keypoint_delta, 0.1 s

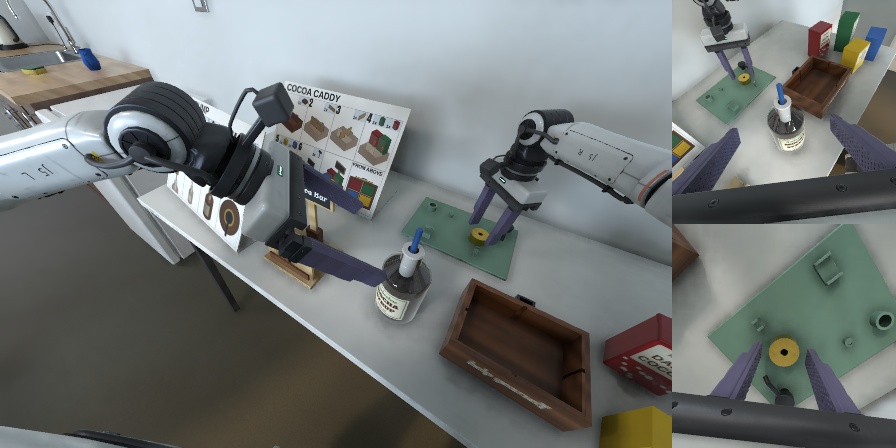R 367 445 432, 0 100 0, -15 0 99, 62. L 38 264 243, 75 66 10, 13 0 -99, 128. Camera 492, 0 70 71, 100 0 0

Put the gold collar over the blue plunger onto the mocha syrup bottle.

R500506500 L500500500
